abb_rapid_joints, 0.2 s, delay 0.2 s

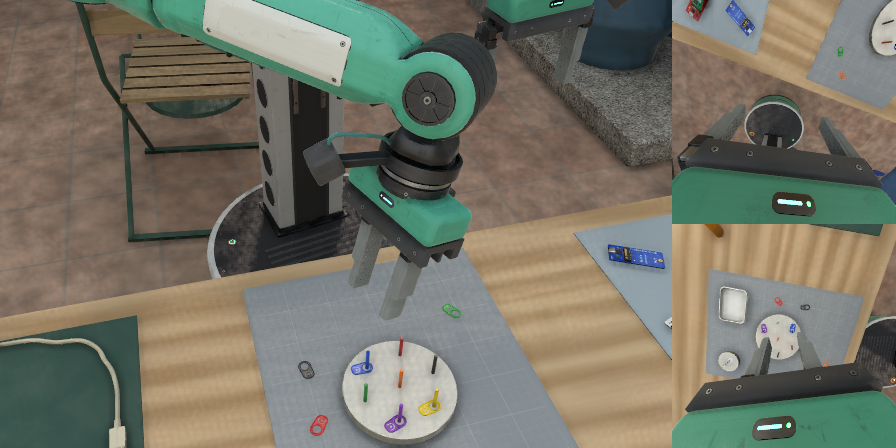R joints 96 29 -103 69 -95 89 -61, 744 -272 958, 5 -26 -96, -98 -17 -1, 39. L joints 91 18 -82 92 -89 98 -105, 578 6 1026, 0 0 -100, 0 -100 0, 110. Torso joints 612. Camera 1110 -488 1426, -67 32 -67, 42 91 1
T_ROB_R: MoveAbsJ [96.4,29.2,-103.3,68.6,-94.8,89.4,-60.8], vmax, fine, tool0;
T_ROB_R: g_MoveTo 38.8;
T_ROB_L: MoveAbsJ [91.2,17.9,-82.1,92.5,-88.6,98.3,-105.2], vmax, fine, tool0;
T_ROB_L: g_MoveTo 110.0;
Set_torso [612.4];

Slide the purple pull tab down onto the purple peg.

Stop;
